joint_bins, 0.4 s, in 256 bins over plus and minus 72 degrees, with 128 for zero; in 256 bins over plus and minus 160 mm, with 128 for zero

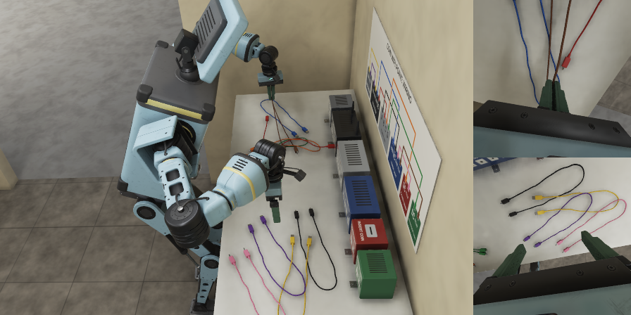R joints 131 78 -98 131 96 -93 52, 371 -348 1015, 6 -1 -100, 0 -100 1, 110. L joints 98 92 -90 116 87 -73 -58, 359 470 878, 2 -8 -100, -99 -13 -1, 4. Torso joints 434. Base. Camera 391 -1309 2042, -10 75 -65, 99 5 -9

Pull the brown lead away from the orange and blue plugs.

128 128 128 128 128 128 128 255 131 143 115 126 128 137 111 14 128 128 128 128
